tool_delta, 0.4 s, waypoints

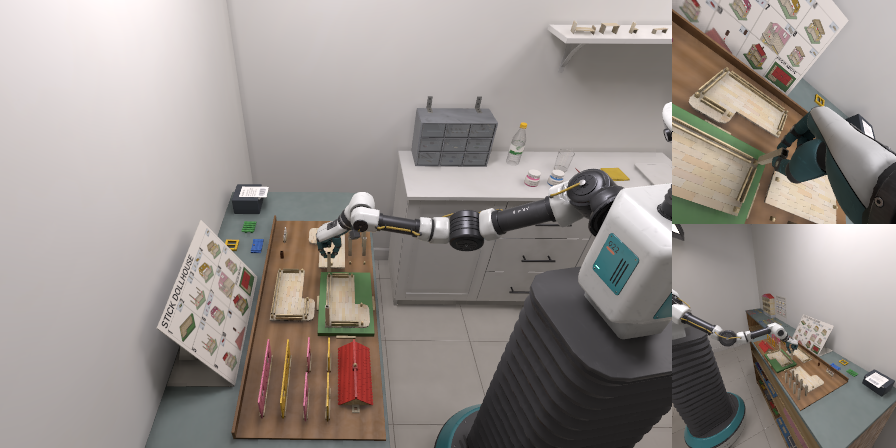R -23 980 1035, 0 100 1, -100 0 6, 2, tips 15 34 124, 16 56 126, 7 45 64, -10 42 58, -22 42 52. Base. Camera 1119, 0 63 77, 100 0 0

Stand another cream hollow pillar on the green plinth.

R500501502500501500498t500508498i501492497m500500500r500499501l500500500 B500500500
